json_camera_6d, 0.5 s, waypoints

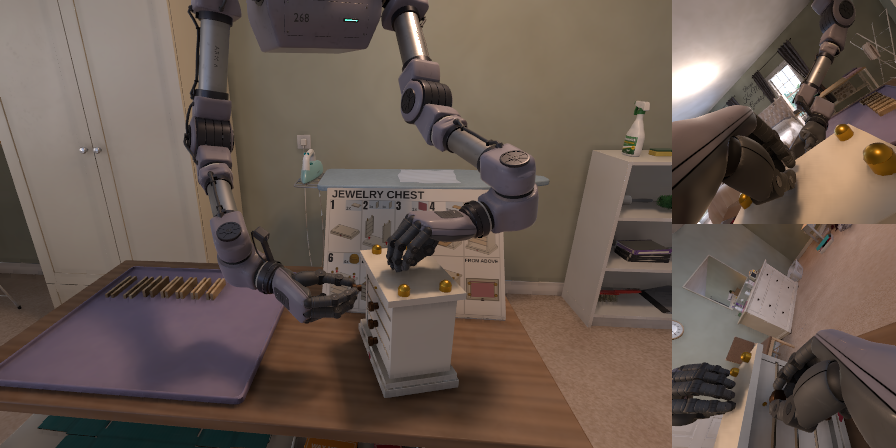R 23 117 678, 98 -8 15, 17 64 -75, 11, tips 15 32 124, 21 58 126, 5 58 125, -12 43 56, -28 40 51. L 112 69 674, -56 81 20, 82 48 32, 2, tips 15 -40 122, 21 -56 126, 5 -56 125, -12 -56 122, -30 -58 110. Base. Camera 1329, -2 -94 -35
{"right": {"position": [0.023, 0.117, 0.678], "rotation": [0.038, -0.768, -0.640, 0.169, 0.636, -0.753], "gripper": 0.011, "thumb": [0.015, 0.032, 0.124], "index": [0.021, 0.058, 0.126], "middle": [0.005, 0.058, 0.125], "ring": [-0.012, 0.043, 0.056], "little": [-0.028, 0.040, 0.051]}, "left": {"position": [0.112, 0.069, 0.674], "rotation": [-0.163, -0.337, 0.927, 0.815, 0.483, 0.319], "gripper": 0.002, "thumb": [0.015, -0.040, 0.122], "index": [0.021, -0.056, 0.126], "middle": [0.005, -0.056, 0.125], "ring": [-0.012, -0.056, 0.122], "little": [-0.030, -0.058, 0.110]}, "base": [0.000, 0.000, 0.000]}

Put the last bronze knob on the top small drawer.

{"right": {"position": [0.043, 0.118, 0.681], "rotation": [0.043, -0.764, -0.644, 0.159, 0.642, -0.750], "gripper": 0.000, "thumb": [0.015, 0.040, 0.122], "index": [0.021, 0.054, 0.124], "middle": [0.005, 0.054, 0.124], "ring": [-0.012, 0.043, 0.056], "little": [-0.028, 0.040, 0.051]}, "left": {"position": [0.113, 0.074, 0.678], "rotation": [-0.166, -0.336, 0.927, 0.819, 0.477, 0.319], "gripper": 0.031, "thumb": [0.007, -0.010, 0.126], "index": [0.021, -0.056, 0.125], "middle": [0.005, -0.056, 0.125], "ring": [-0.012, -0.056, 0.122], "little": [-0.030, -0.058, 0.110]}, "base": [0.000, 0.000, 0.000]}
